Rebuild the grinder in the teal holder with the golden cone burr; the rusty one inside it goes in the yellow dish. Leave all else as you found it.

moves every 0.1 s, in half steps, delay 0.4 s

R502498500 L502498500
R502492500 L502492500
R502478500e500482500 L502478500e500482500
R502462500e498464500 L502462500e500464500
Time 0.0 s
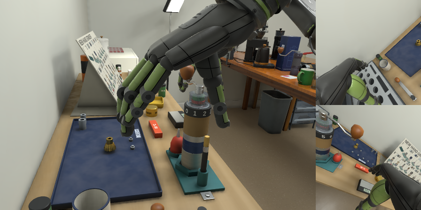C521 R538553422501600500400501494096t515488623i521606624m504606625r487607622l472604602e607474479 L509532315501600500600499506096t515512623i521394624m504394625r487393622l472396602e576519264

R502452498e498454498 L502450500e500454500
R502454498e500456498 L502454498e500456500
R502458500e498460500 L502460498e500462500
R502472500e496470500 L502474500e502472498
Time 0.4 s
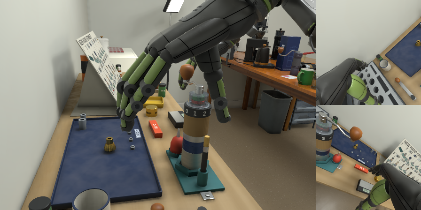C521 R538548422501600500400501494096t515488623i521606624m504606625r487607622l472604602e607470479 L509527315501600500600499506096t515512623i521394624m504394625r487393622l472396602e576515264

Le502488498
hold
hold
hold
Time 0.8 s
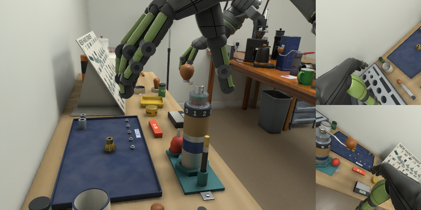C521 R538540422501600500400501494096t515488623i521606624m504606625r487607622l472604602e607462479 L509519315501600500600499506096t515512623i521394624m504394625r487393622l472396602e576507264

L504496500
hold
Li501500500r500507501l500501500
Li502500500m501500500r500533498l502518507
